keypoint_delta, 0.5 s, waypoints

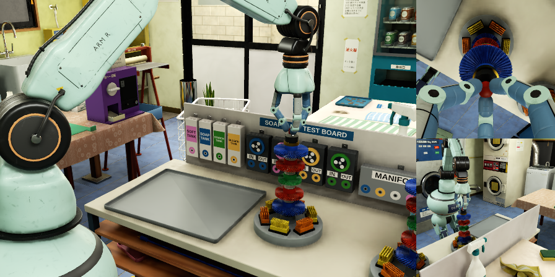R 200 322 1006, 0 100 0, 88 0 -48, 11, tips 0 -13 146, 12 7 146, -12 7 146. Base. Camera 1359, -1 33 95, 100 2 0

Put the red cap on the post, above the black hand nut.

R501499501491501503505501495t500495500i504502500m497502500 B500500500
